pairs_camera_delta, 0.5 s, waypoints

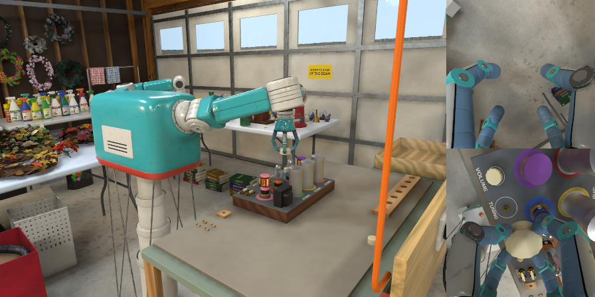R 244 2 1303, 5 96 27, -19 27 -94, 34, tips 0 -21 121, 26 0 123, 0 27 122, -21 0 122. L -239 -175 1919, 2 89 45, -83 -24 51, 63, tips 0 38 123, 38 0 123, 0 -38 123, -39 0 123. Base. Camera 546, -4 -96 -27

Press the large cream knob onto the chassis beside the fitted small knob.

R: position x=-15 y=+66 z=+49 rotation rx=+0.6 ry=+0.3 rz=+0.3 grip=-15 thumb thumb_x=+0 thumb_y=+31 thumb_z=-23 index index_x=-47 index_y=+2 index_z=-42 middle middle_x=+1 middle_y=-46 middle_z=-41 ring ring_x=+44 ring_y=+2 ring_z=-38 | L: position x=+0 y=+0 z=+0 rotation rx=-0.2 ry=+0.2 rz=-0.1 grip=+1 thumb thumb_x=+0 thumb_y=+0 thumb_z=+0 index index_x=-1 index_y=+0 index_z=+0 middle middle_x=+0 middle_y=-1 middle_z=+0 ring ring_x=+0 ring_y=+0 ring_z=+0 | base forward=+0 left=+0 turn_left=+0.0
